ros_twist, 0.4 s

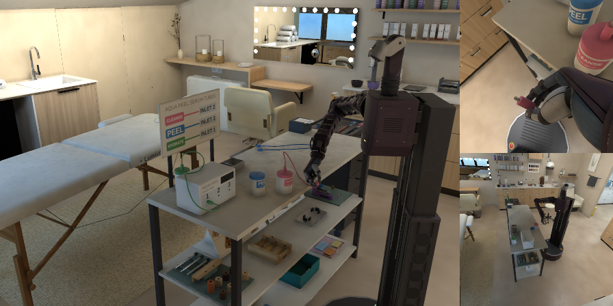R 277 -101 952, -37 69 -62, 85 -1 -52, 8, tips 11 26 105, 21 47 106, 6 47 106, -8 36 47, -18 35 42. Base. Camera 475 1571 1713, 10 -93 -35, -99 -10 0

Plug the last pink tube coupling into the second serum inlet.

twist: {linear: {x: 0.000, y: 0.000, z: 0.000}, angular: {x: 0.00, y: 0.00, z: 0.00}}
gripper: {position: 0.000}
thumb: {thumb_x: 0.000, thumb_y: 0.000, thumb_z: 0.000}
index: {index_x: 0.000, index_y: 0.000, index_z: 0.000}
middle: {middle_x: 0.000, middle_y: 0.000, middle_z: 0.000}
ring: {ring_x: 0.000, ring_y: 0.000, ring_z: 0.000}
little: {little_x: 0.000, little_y: 0.000, little_z: 0.000}
cmd_vel: {linear: {x: 0.180, y: 0.264}, angular: {z: -0.136}}
